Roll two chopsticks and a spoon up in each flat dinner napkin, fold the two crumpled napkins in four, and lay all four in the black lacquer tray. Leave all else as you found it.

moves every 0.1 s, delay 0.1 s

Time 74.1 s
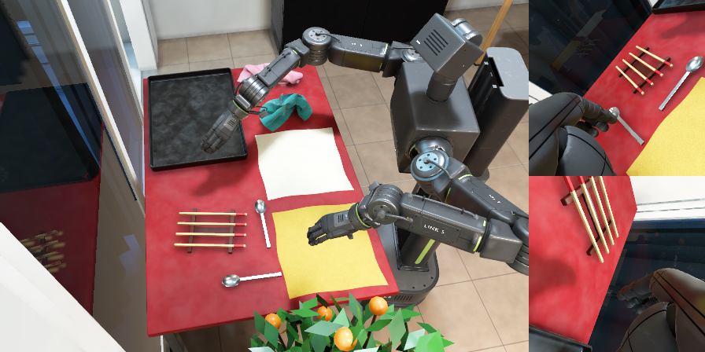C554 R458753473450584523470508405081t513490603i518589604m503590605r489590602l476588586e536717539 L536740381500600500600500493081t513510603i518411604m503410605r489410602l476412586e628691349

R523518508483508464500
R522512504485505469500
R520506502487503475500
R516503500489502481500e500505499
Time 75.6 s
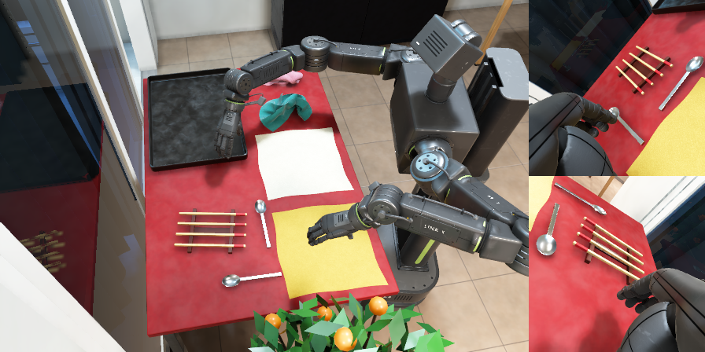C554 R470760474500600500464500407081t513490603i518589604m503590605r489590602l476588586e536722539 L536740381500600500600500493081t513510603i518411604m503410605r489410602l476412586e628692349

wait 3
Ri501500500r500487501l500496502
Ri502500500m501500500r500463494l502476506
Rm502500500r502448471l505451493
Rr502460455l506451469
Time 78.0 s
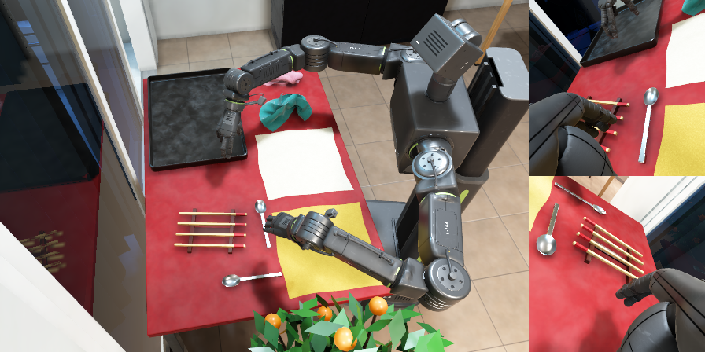C554 R470760474500600500464500407081t513489603i520589604m505590605r492534555l482533550e536722539 L506756396511599510566500425081t513510603i518411604m503410605r489410602l476412586e578723344

L461515568499546507500e418506543
L467510566498544508500e427501548
L474506562498539508500e439495548
L480502554498534508500e450492546
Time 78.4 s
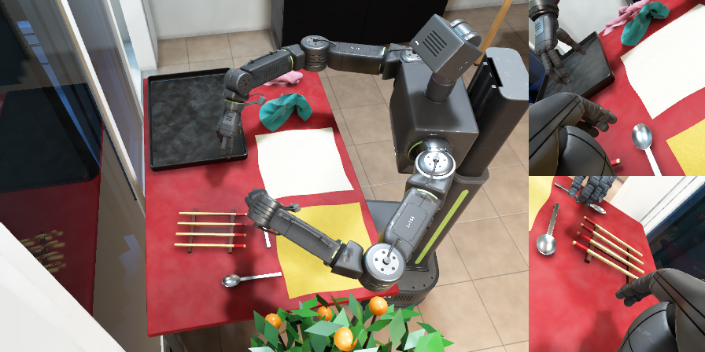C554 R470760474500600500464500407081t513489603i520589604m505590605r492534555l482532550e536722540 L492762418508600504517502402081t513510603i518411604m503410605r489410602l476412586e552725360

L486501545498528507500e462491540
L490499534499521506500e471492533
L494499523499514504500e482495523
L498498512
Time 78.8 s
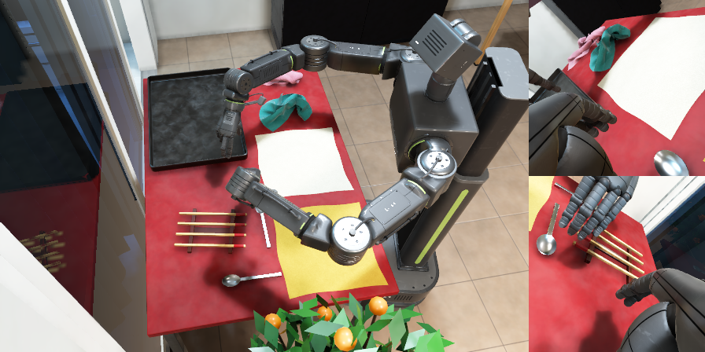C554 R470760474500600500464500407081t513489603i520589604m505590605r492534555l482532550e536722540 L487763433502600500484501401081t513510603i518411604m503410605r489410602l476412586e542722371

hold
hold
L501499500
hold
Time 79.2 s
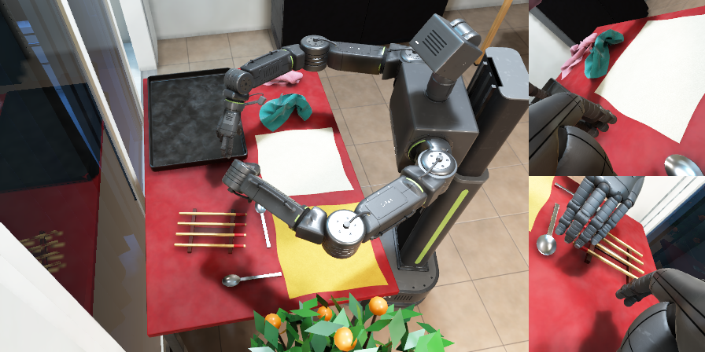C554 R470760474500600500464500407081t513489603i520589604m505590605r492534555l482532550e536722540 L486762435500600500481500402081t513510603i518411604m503410605r489410602l476412586e541721372

hold
hold
hold
L502499501
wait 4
Lr500504501
Li501500500m501500500r500524499l501513505
Li502500500r501550481l504539502
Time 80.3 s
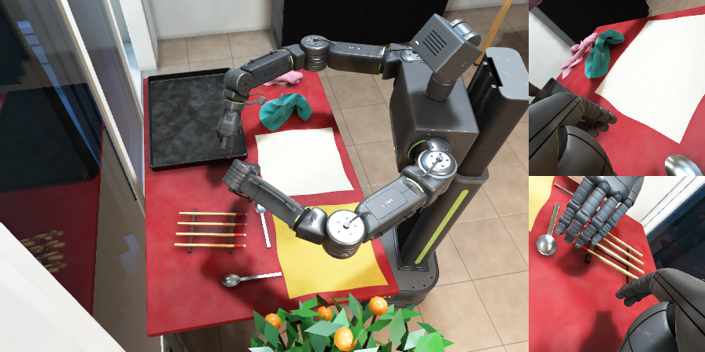C554 R470760474500600500464500407081t513489603i520589604m505590605r492534555l482532550e536722540 L487762435500600500481500402081t513510603i518411604m503410605r489413603l476413586e541721372

Lm502500500r502549459l506553481
Lr502528457l505539461
Lr501507476l502516466
hold
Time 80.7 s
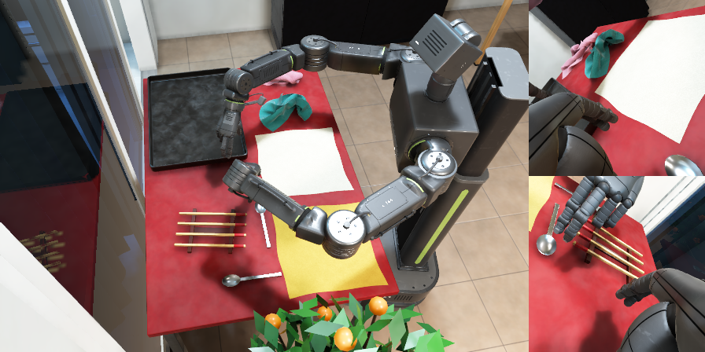C554 R470760474500600500464500407081t513489603i520589604m505590605r492534555l482533550e536722540 L487762435500600500481500402081t513510603i520411604m505411605r491466561l482469561e541721372

Lr500500498
Ll501500498e499495501
Re500501499 Lr500500498e499484501
Lr500500498e500473502
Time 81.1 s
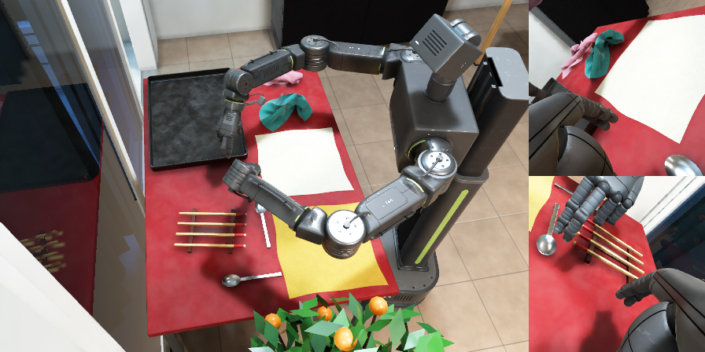C554 R470760474500600500464500407081t513489603i520589604m505590605r492534555l482533550e536722540 L487762435500600500481500402081t513511603i520411604m505411605r491466558l482468552e541720372

Ll500500499e499466505
L502498501e499465507
Lr500500499e498466510
Ll500499499e499467512
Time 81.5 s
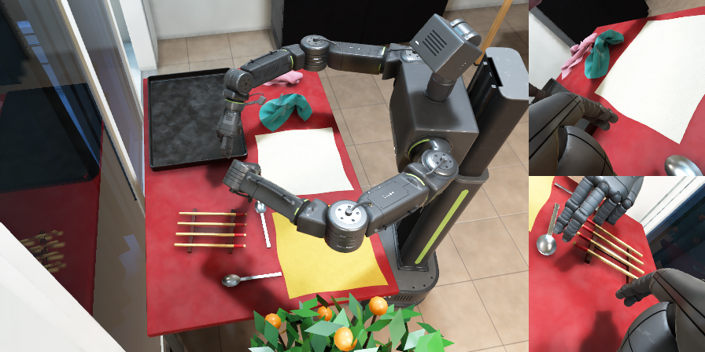C554 R470760474500600500464500407081t513489603i520589604m505590605r492534555l482533550e536722540 L487762435500600500481500402081t513511603i520411604m505411605r491467556l482468551e541708374

L501499500e498467515
Le498467518
Le498468521
Le498474520
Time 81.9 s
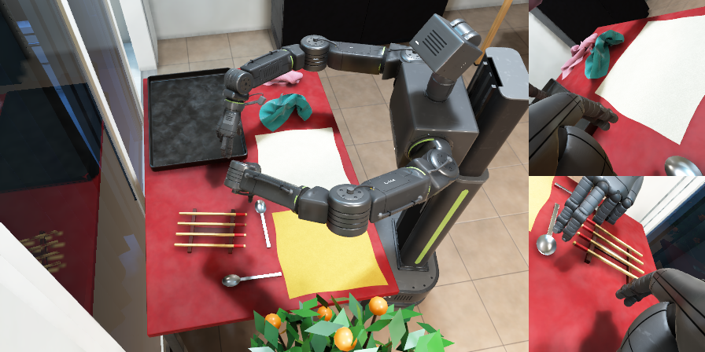C554 R470760474500600500464500407081t513489603i520589604m505590605r492534555l482532550e536722540 L487762435500600500481500402081t513511603i520411604m505411605r491467556l482467550e541696379

hold
hold
hold
hold
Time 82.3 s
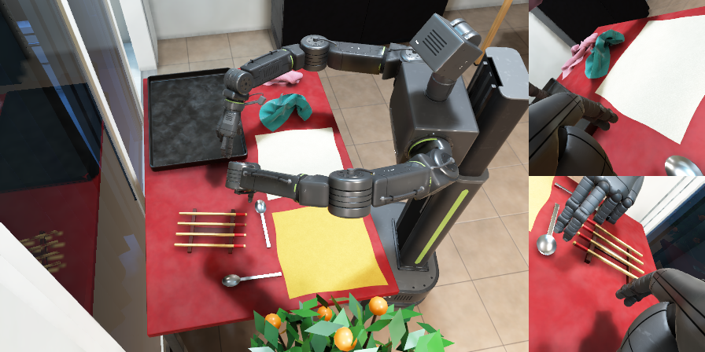C554 R470760474500600500464500407081t513489603i520589604m505590605r492534555l482532550e536722539 L487762435500600500481500402081t513511603i520411604m505411605r491467556l482467550e541692382

L501499495t500496501i500507501m500504500
L501499488500498500500t500490501i500513501m500510500
L502500479500497500500t500489501i500514501m500512500e506509484
L502500471500495500500t500487500i500511500m500512500e510513477
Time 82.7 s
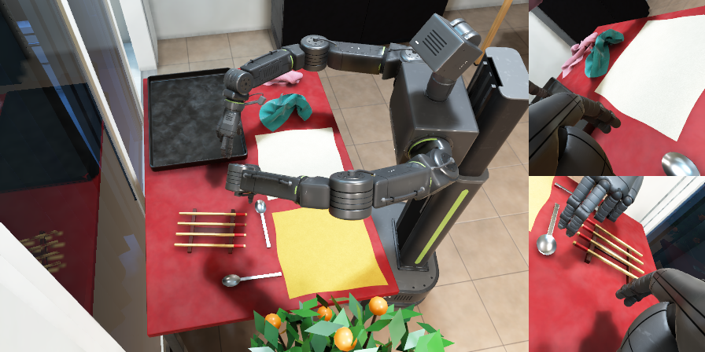C554 R470760474500600500464500407081t513489603i520589604m505590605r492534555l482533550e536722540 L487762432500600500482500402068t513502605i520423606m505419605r491467556l482467550e542693379

L502500462500494500500t500488500i500511500m500512500e513518471
L502500455500493500500t500488500i500511500m500512500e516519469
L502501449499493500500t500487500i500511500m500512500e518523468
L502502445499492500500t500489500i500505500m500512500e520527468
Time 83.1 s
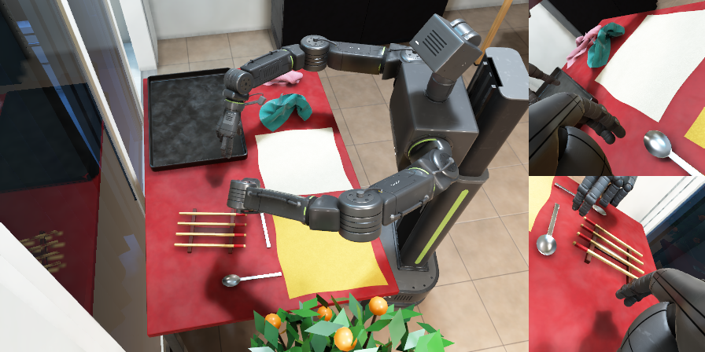C554 R470760474500600500464500407081t513489603i520589604m505590605r492534555l482532550e536722540 L487762417500600501490501401039t513487605i520437606m505434605r491467556l482467550e548699368

L502504443499492500500t500492500i500505500m500505500e520528471
L501504443500491500500t500497500m500504500
L501505446500492500500t500498499i500503499m500503499
L500506449500492500500t501488497i500508498m500508498r500499498l500500499
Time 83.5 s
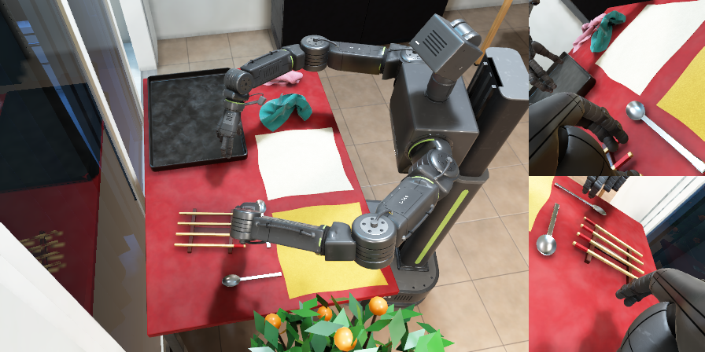C554 R470760474500600500464500407081t513489603i520589604m505590605r492534555l482532550e536722540 L487764397500600501500501400025t513480604i520442605m505442605r491467556l482467550e555707359

L500508453499492500500t500496499i500503499m500502499r500500499l501500500
L500511458499493500500t501491498i500505499m500503499r500500498l500500499
L499515465499494500500t499506501i500496501m500496501r500500501l500500501
L499519472499495500500
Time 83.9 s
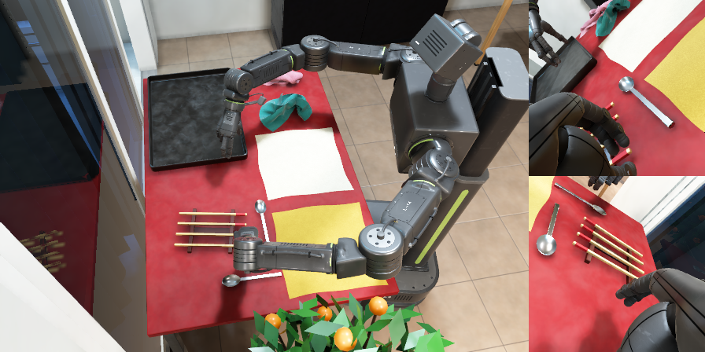C554 R470760474500600500464500407081t513489603i520589604m505590605r492534555l482532550e536722540 L486768382500600501509500400014t513472603i520447604m505445604r492466554l482467549e558711356

L499521479499496500500t499507502
L500521484499497501500
L500518488500498501500
L500515490500498500500
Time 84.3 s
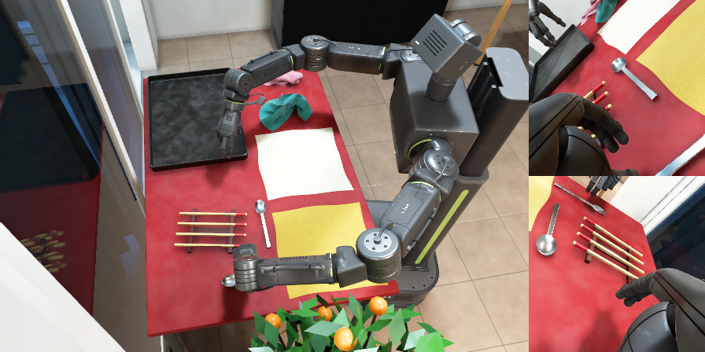C554 R470760474500600500464500407081t513489603i520589604m505590605r492534555l482533550e536722540 L485775375500600500513500401024t512479605i520443605m505442605r491466555l482467550e558714355

L500512493
L501509496
L501504498
L501501500
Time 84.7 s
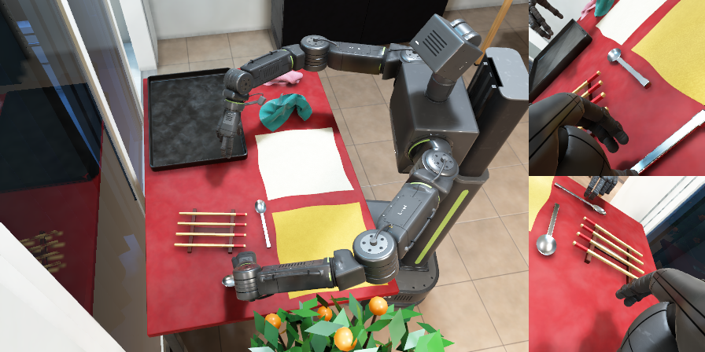C554 R470760474500600500464500407081t513489603i520589604m505590605r492534555l482533550e536722540 L485779373501600500514500401025t512479605i520442605m505442605r491466555l482467550e557716356

hold
hold
L501504501
L501509501
L502513501
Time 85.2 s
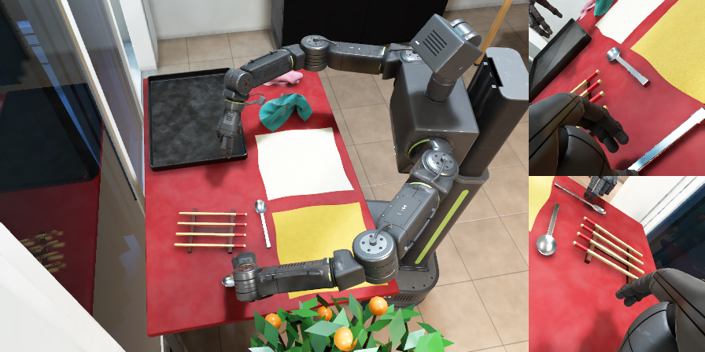C554 R470760474500600500464500407081t513489603i520589604m505590605r492534555l482532550e536722540 L485780373501600500514500401025t512479605i520442605m505442605r491466555l482467550e556717356

L501514501
L501512501
L501509501
hold
